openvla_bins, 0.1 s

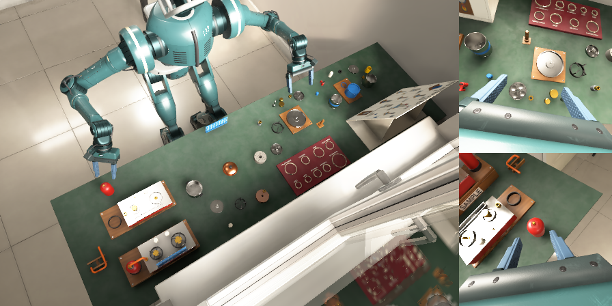R -502 87 1221, -13 85 51, -99 -13 -4, 57. L 343 -323 1456, 17 80 57, -89 38 -26, 110. Base. Camera 1299, 9 -39 -92

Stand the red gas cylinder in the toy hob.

127 130 130 128 128 128 132 128 128 128 128 128 128 255 128 128 128
